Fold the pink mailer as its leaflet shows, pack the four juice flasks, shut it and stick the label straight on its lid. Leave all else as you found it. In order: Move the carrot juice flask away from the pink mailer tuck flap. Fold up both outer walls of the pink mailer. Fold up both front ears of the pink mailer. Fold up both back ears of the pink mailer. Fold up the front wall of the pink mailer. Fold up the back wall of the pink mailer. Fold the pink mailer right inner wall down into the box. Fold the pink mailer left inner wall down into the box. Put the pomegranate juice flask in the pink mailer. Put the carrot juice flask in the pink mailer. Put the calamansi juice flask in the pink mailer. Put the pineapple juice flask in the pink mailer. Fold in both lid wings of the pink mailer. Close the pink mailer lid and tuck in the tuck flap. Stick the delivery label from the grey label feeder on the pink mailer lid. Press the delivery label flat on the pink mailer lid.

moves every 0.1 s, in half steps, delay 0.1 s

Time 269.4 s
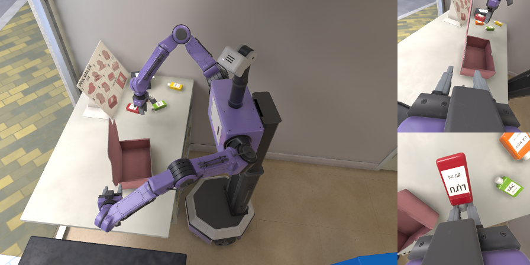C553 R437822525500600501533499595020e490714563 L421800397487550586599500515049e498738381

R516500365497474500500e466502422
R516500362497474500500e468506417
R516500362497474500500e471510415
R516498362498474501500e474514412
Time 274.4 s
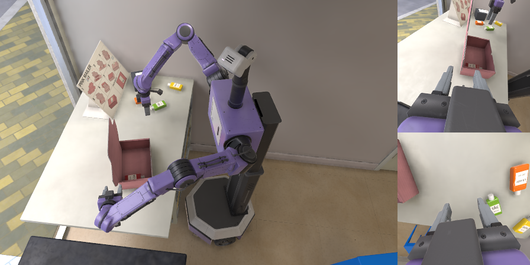C553 R441822536500600499471501596064e497723581 L421800397487550586599500515049e498738381

R494504653503494500500e565548569
R496506652503494500500e561552558
R495518644503494500500e550554547
R496532633e534552534
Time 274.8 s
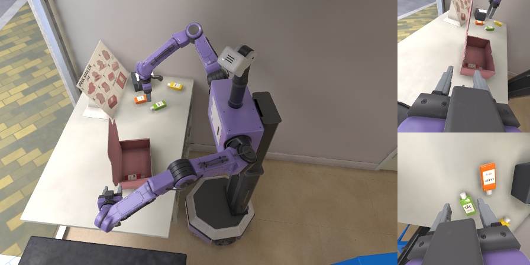C553 R439822563499600499468501595064e510732594 L421800397487550586599500515049e498738381

R497542603502496499500e519544523
R499544571e506536513
R501540536e497524505
R500532516e493514501
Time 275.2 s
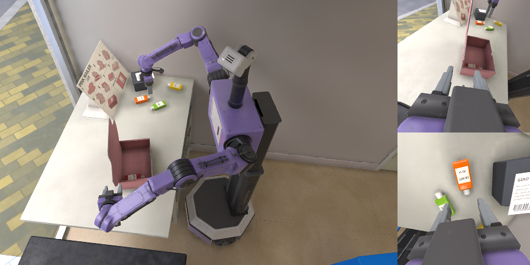C553 R439828582500600499465501594064e515740599 L421800397487550586599500515049e498738381

R501522504503500500500e492510499
R500516500
hold
R500504500
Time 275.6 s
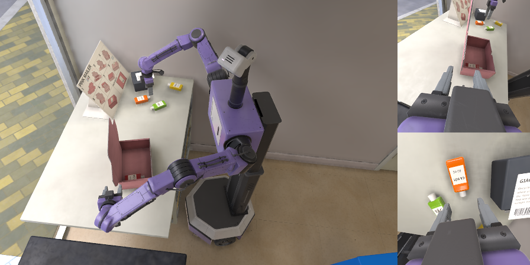C553 R439833584500600500465500594064e514743599 L421800397487550586599500515049e498738381

hold
hold
R503512500500498500500
R504528502
R507550502500496500500
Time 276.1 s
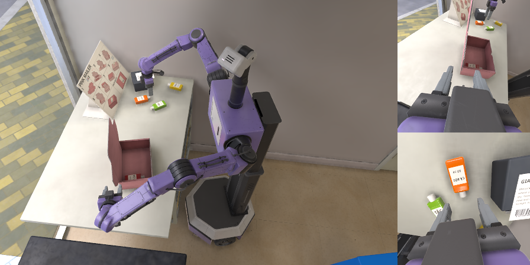C553 R439834584500600500465500594064e513743599 L421800397487550586599500515049e498738381

R505562503500496500486
R503562500
R500554500500498500489
R497540497
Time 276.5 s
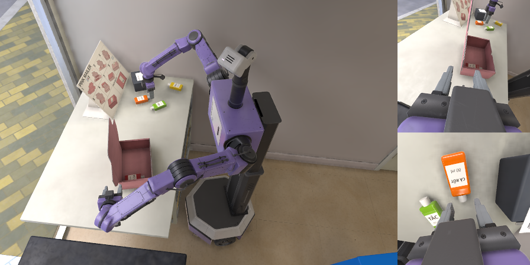C553 R440844584500600500463500593050e510745599 L421800397487550586599500515049e498738381

R495526497
R495512497
R497504500
Re507508505
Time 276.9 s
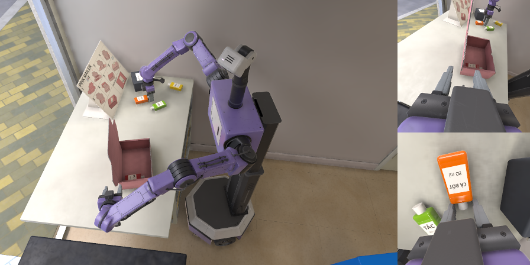C553 R439849583500600500462500593042e506746597 L421800397487550586599500515049e498738381

hold
R500500500
R499500498500500500472
hold
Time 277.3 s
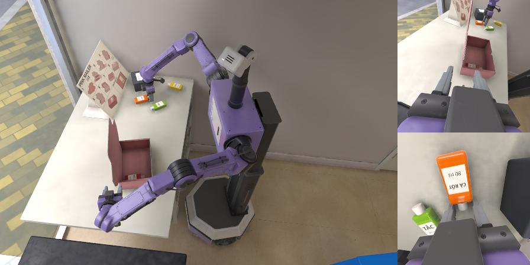C553 R439850584500600500462500593042e507747597 L421800397487550586599500515049e498738381

hold
hold
hold
R501492502
R500480500500500500490
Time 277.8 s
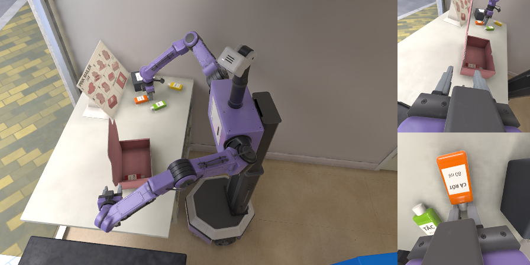C553 R439850583500600500462500593020e507747597 L421800397487550586599500515049e498738381

R500456500
R502432499
R502410499
R502402499e536484512
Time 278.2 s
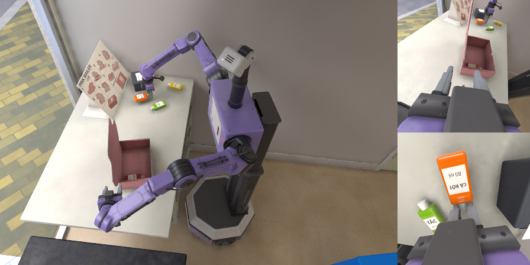C553 R439843584500600500462500593020e510746599 L421800397487550586599499515049e498738381

R500414500
R502434499
R500460500
R500478500
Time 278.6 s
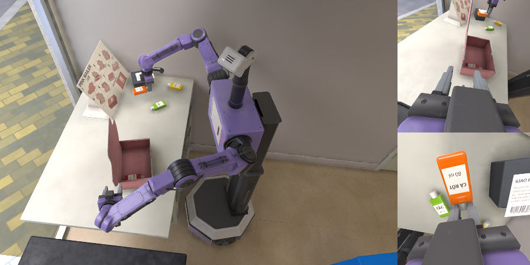C553 R439828583500600500462500593020e515742600 L421800397487550586599500515049e498738381

hold
hold
hold
hold
hold
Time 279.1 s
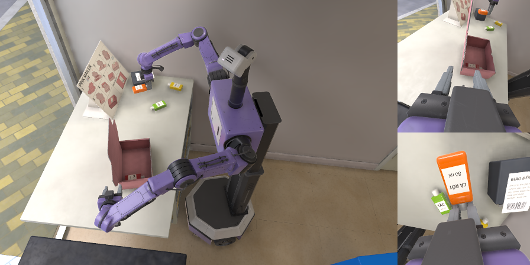C553 R439825584500600500462500593020e516741600 L421800397487550586599500515049e498738381

hold
R499498498
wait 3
R502492483500502500500
R502486462
R504482424500504500500e486472486
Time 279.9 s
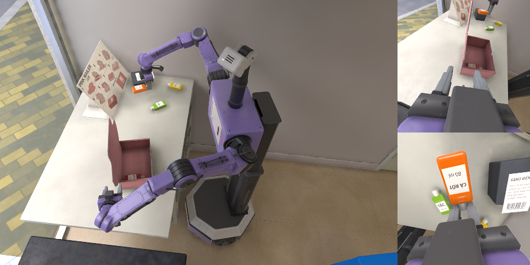C553 R439825583500600500462500593020e516740600 L421800397487550586599500515049e498738381

R504482392500506500500e472464476
R507486370498508501500e458456465
R505492361498508501500e448450452
R508498359498508501500e440452443
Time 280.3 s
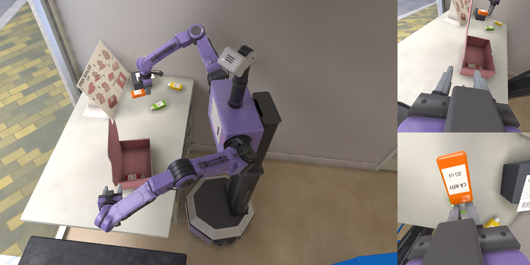C553 R439822566500600501466500594020e511734595 L421800397487550586599500515049e498738381

R506500357498508501500e436456436
R506500357498510501500e434462427
R506498357497510500500
R506498357497508500500
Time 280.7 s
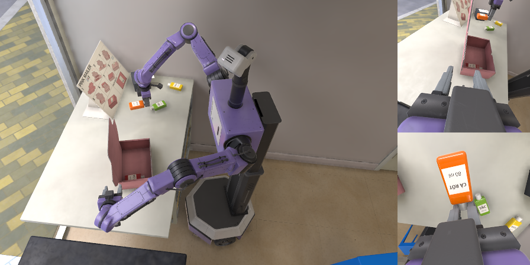C553 R440822538500600501472499596020e496724580 L421800397487550586599500515049e498738381

R506498357497508500500e442470405
R506498357498508501500e447478401
R508498359498508501500e451484397
R506498357498508501500e456490394
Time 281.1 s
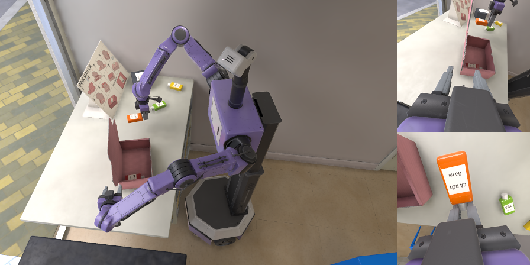C553 R441822516500600501476499597020e488720567 L421800397487550586599500515049e498738381

R505498358498510501500e462496391
R506500357498510501500e468502389
R505498358498508501500e474506390
R506498357498506501500e479512390
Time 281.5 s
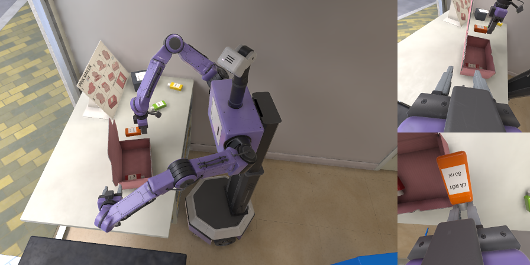C553 R443822487500600501482499598020e479719542 L421800397487550586599500515049e498738381

R505498358498506501500
R505508361
R504518370
R503548391e489558411
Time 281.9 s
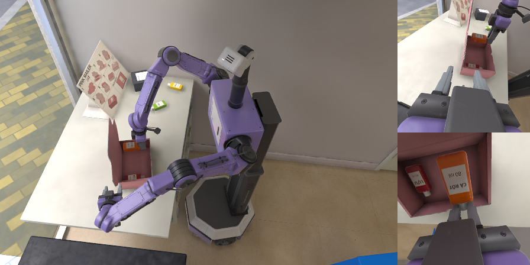C553 R443822465500600501485499599020e477721526 L421800397487550586599500515049e498738381

R502574421497500503500e487566428
R499592454e486568449
R496594480
R496582495
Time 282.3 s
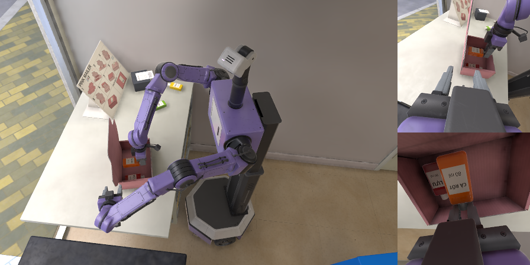C553 R444834449500600501485499599020e475732512 L421800396487550586599500515049e498738381

R497568500
R497546500
R498530501
R498514501
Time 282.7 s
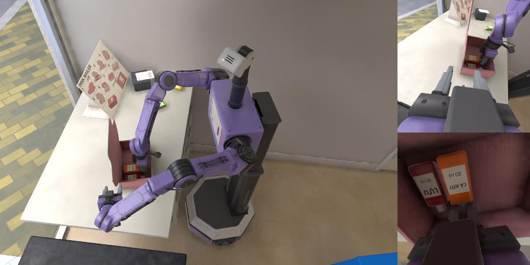C553 R444847448500600500485500599020e474741508 L421800397487550586599500515049e498738381

R498506501500500500512
hold
hold
hold
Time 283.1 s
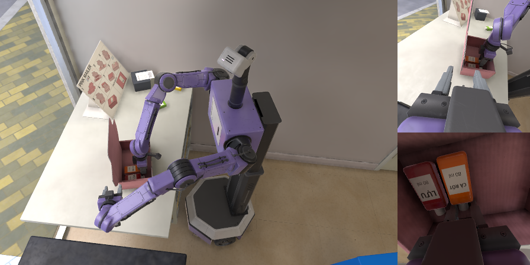C553 R444849448500600500485500599032e474742507 L421800397487550586599500515049e498738381

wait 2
R498486501
R498470501
R497440500
R497414503e506450526
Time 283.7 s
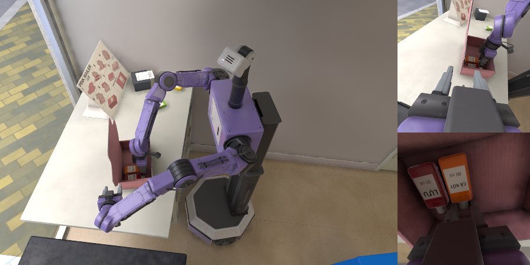C553 R444846449500600500485500599032e474741508 L421800397487550586599500515049e498738381

R496394508497500497500e506442542
R498388525498498494500e506440557
R500408560494494492500
R499434597492490491521
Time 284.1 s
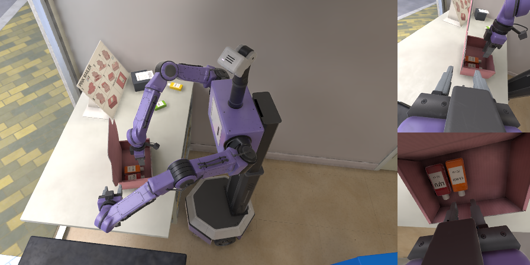C553 R443827451501600498484502599032e475731514 L421800396487550586599500515049e498738381

R502466628491486492500
R502488644489486493528e506482645
R503500651491486495500e514494649
R504504652492486499500e526502647
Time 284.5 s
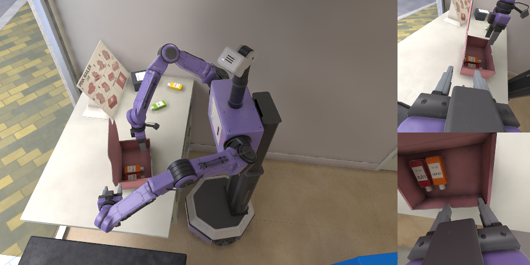C553 R443821473505600492477509597064e476723536 L421800397487550586599500515049e498738381

R504504652494486502500e540504643
R505504654495486507500e552510638
R505504654495486509500e565516635
R505504654496486511500e576526632
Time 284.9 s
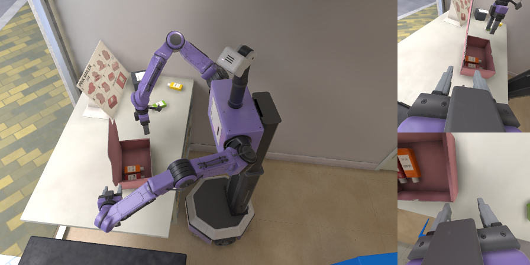C553 R444821500504599488468513594064e483724562 L421800397487550586599500515049e498738381

R504504652495486509500e586540629
R504504652496486508500e596556623
R504504655498486510500e606576615
R504506650498488510500e612598604
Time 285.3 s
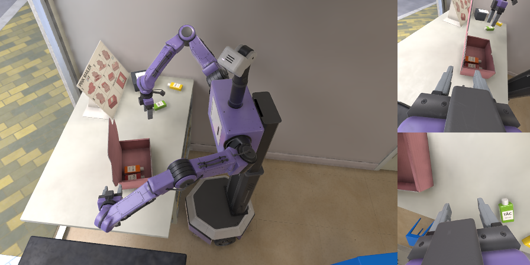C553 R445821527498599484460514590064e498730586 L421800397487550586599500515049e498738381

R506510620499490508500e596604579
R506514586501492507500e576616554
R504516561501492507500
R501516554501494507500
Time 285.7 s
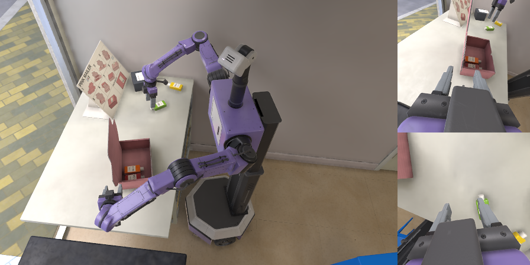C553 R445822548493598482453513588064e516749601 L421800397487550586599500515049e498738381

R502520553502494509500
R503528557505496512500e555600494
R505536553507496515500e552564494
R504538536507498515500e546542496
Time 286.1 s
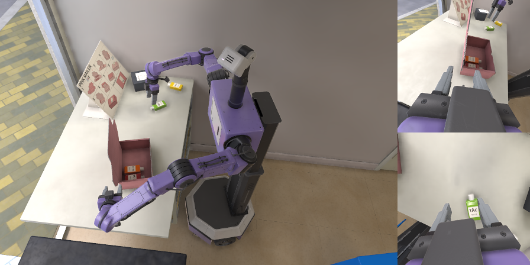C553 R445826557488598482449509586064e527776603 L421800397487550586599500515049e498738381

R501532517507498515500e536528496
R501524504506500513500
R501516502505500509500
R501510502
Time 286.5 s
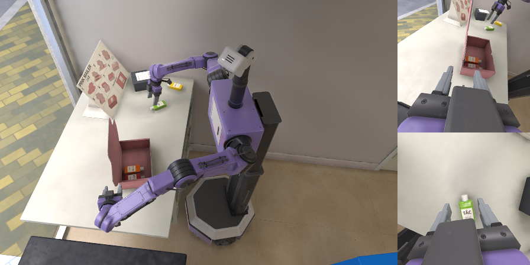C553 R446831560479597486448501585064e533782602 L421800397487550586599500515049e498738381

hold
R500502500
hold
hold
R495508497
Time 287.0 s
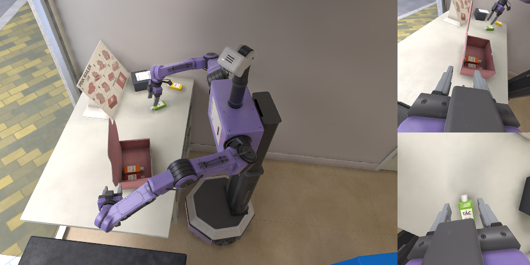C553 R446832560478597486448500585064e535783602 L421800397487550586599500515049e498738381

R488518492e482476507
R479534487e461444512
R472546485500500500497e446408516
R476552486e438396510
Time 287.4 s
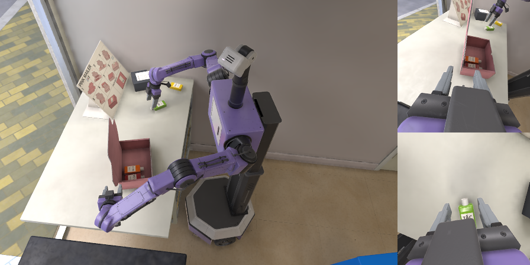C553 R443838558479597487448500585061e529774603 L421800397487550586599500515049e498738381

R484552493501500502481e440400500
R495546497
R501540502
R504528502
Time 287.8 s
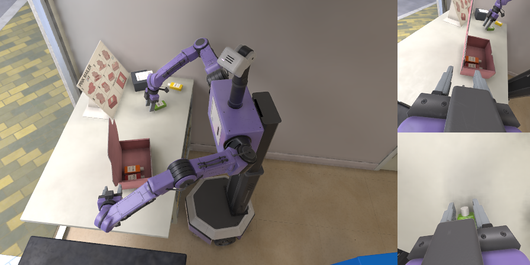C553 R441845557478597487448499586042e520761603 L421800397487550586599500515049e498738381

R505518503
hold
R501504502
hold
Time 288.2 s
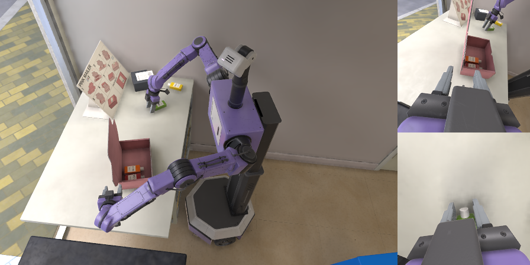C553 R441848558478597487448500585042e518758603 L421800397487550586599500515049e498738381

hold
hold
R500500500500500500471
hold
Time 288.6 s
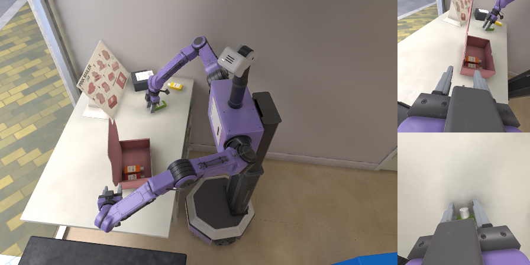C553 R441849558478597487448500585040e518758603 L421800397487550586599500515049e498738381

hold
hold
R502498499
R502492499
R499480498500500500490
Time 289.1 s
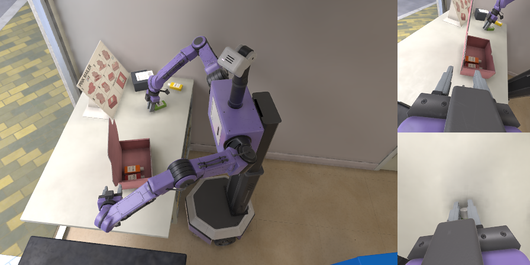C553 R441849558478597487448500585020e518758603 L421800397487550586599500515049e498738381

R500456500e543564508
R502432499
R503410500
R501402502500500500500
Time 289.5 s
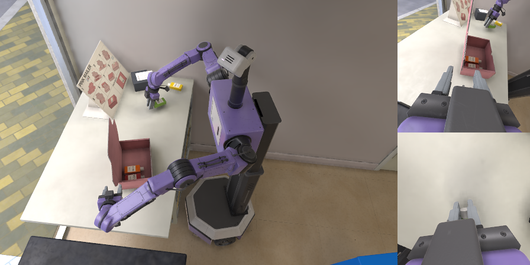C553 R441840557478597487448500585020e525767604 L421800397487550586599500515049e498738381

R501414502
R500436500
R500462500
R500480500
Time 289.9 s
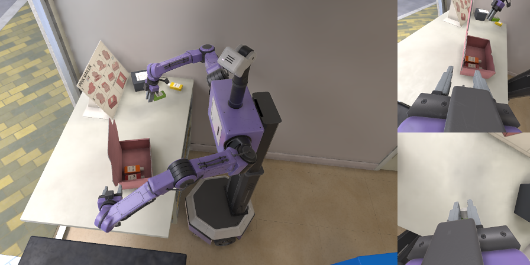C553 R441825557478597486448500585020e528771604 L421800397487550586599500515049e498738381

R500492500
hold
hold
hold
R498494481500502500500
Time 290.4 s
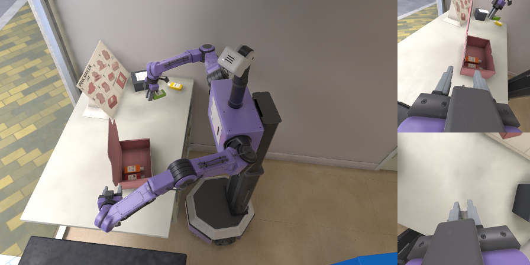C553 R441824558478597487448500585020e528771604 L421800397487550586599500515049e498738381

R492488460500506500500
R485484422500510500500
R477484394500514500500
R472490372500518500500
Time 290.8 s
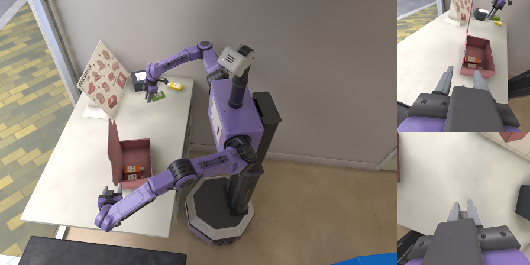C553 R440823551477597487451500587020e522763604 L421800397487550586599500515049e498738381

R472496362500518500500
R472498357500518500500
R474500355497518500500e390424383
R474500355497518500500e403448380
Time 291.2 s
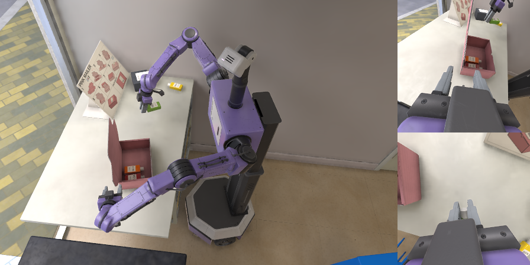C553 R434821525476597492462498593020e495732584 L421800397487550586599500515049e498738381

R474500358497518500500e415464376
R472498357498518501500e426472369
R472498357498520501500e437484368
R472498357498520501500e447494367
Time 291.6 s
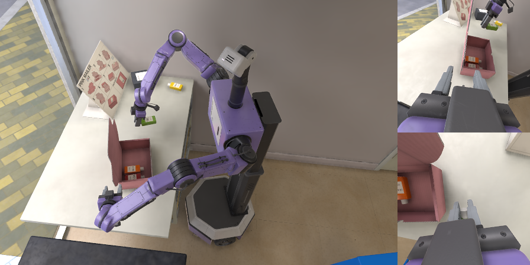C553 R429822503476597494472499596020e484727567 L421800397487550586599500515049e498738381

R474500358498518501500e457506367
R472502360498514501500e465516370
R473512364e472530378
R477536381497504500500e476546390
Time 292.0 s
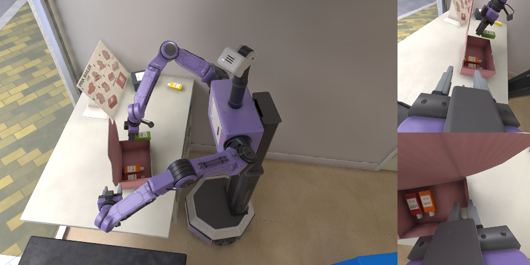C553 R424822478475597497483499599020e475727543 L421800397487550586599500515049e498738381

R481564404e479562409
R487586441e484566433
R493594470e486564455
R498588491e490554472
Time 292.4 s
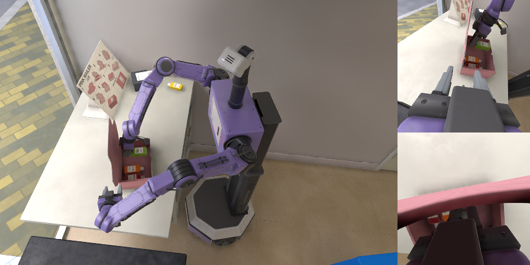C553 R421832460475597497485500599020e471737525 L421800396487550586599500515049e498738381

R500574500e492546484
R500552503
R498534501
R498518501
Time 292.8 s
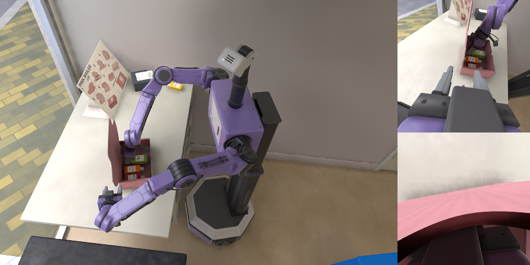C553 R420846459475597496485500599020e469745521 L421800397487550586599500515049e498738381

R500508500501500502513
hold
hold
hold
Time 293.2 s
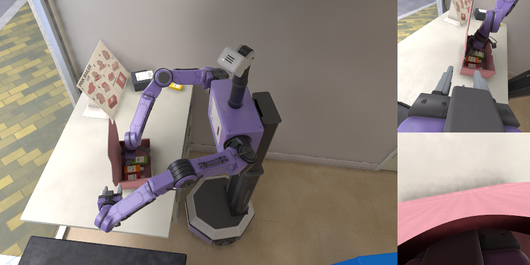C553 R420848459474597497485499599033e469747520 L421800397487550586599500515049e498738381

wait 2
R501486502
R504470502
R513444503
R524424504499500498500e510444528
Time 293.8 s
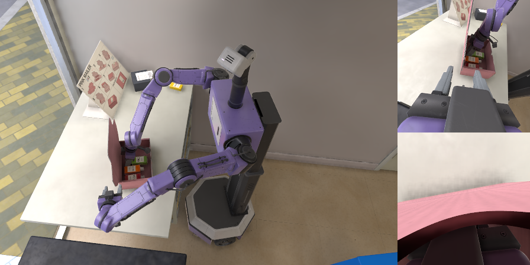C553 R421845459474597497485500599033e470743521 L421800397487550586599500515049e498738381

R537404511497500497500e513432541
R548400523496502493500e517428556
R549410553497504490500e520432577
R546430584496508485507e522446599
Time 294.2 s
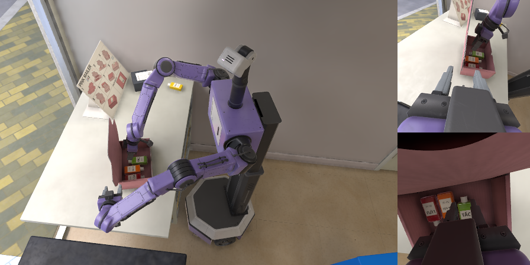C553 R426831460476597495485501599033e472733527 L421800396487550586599500515049e498738381

R540458615496510483500e524464617
R538482634496512483530e529480626
R538498643497512484500e536490628
R537502646497512487500e546498628
